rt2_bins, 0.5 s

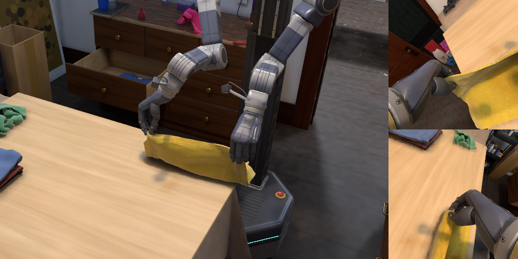R 592 -157 127, 30 21 -93, -5 -97 -24, 0, tips 17 45 123, 21 60 126, 3 54 125, -12 50 122, -28 53 109. L 586 141 129, 0 0 -100, -100 -2 0, 0, tips 12 -49 121, 22 -57 127, 3 -57 127, -12 -48 122, -27 -50 109. Base. Camera 1672 468 943, -77 -34 -54, -43 90 5

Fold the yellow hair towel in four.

0 131 128 119 128 130 128 255 128 128 128 128 128 128 128 128 128 128 128 128 128 128 128 131 128 118 128 128 128 255 128 128 128 128 128 128 128 128 128 128 128 128 128 128 128 128 128 128
